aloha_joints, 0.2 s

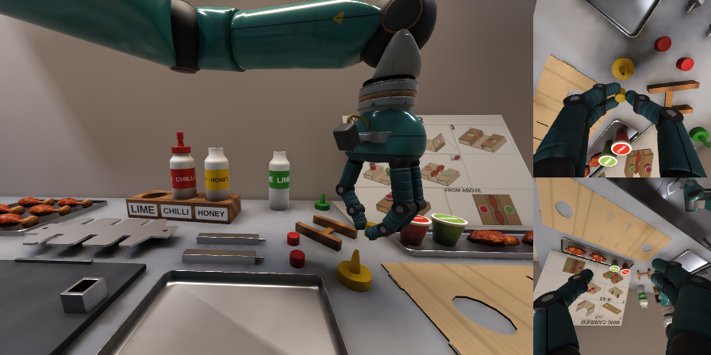R joints 93 86 -51 103 -65 81 68, 492 -237 249, 18 42 -89, -91 41 1, 82, tips 0 -50 145, 12 49 147, -12 49 147. L joints 108 51 -82 106 -83 82 143, 451 77 81, 0 0 -100, 41 91 0, 6, tips 0 13 145, 12 -10 146, -12 -12 146. Torso joints 445. Base. Head 37 11. Camera 180 56 191, 79 59 -19, 60 -80 0
[1.882, 0.897, -1.435, 1.846, -1.446, 1.429, 2.495, 0.05, 0.000, 0.013, 0.145, 0.012, -0.010, 0.146, -0.012, -0.012, 0.146, 1.632, 1.500, -0.896, 1.802, -1.128, 1.419, 1.194, 0.65, 0.000, -0.050, 0.145, 0.012, 0.049, 0.147, -0.012, 0.049, 0.147, 0.445, 0.000, 0.000, 0.000, 0.640, 0.191]

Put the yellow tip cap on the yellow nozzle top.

[1.874, 0.921, -1.436, 1.893, -1.454, 1.421, 2.516, 0.02, 0.000, 0.011, 0.145, 0.012, -0.008, 0.145, -0.012, -0.010, 0.146, 1.633, 1.500, -0.896, 1.803, -1.128, 1.419, 1.196, 0.66, 0.000, -0.050, 0.145, 0.012, 0.049, 0.147, -0.012, 0.049, 0.147, 0.445, 0.000, 0.000, 0.000, 0.640, 0.191]
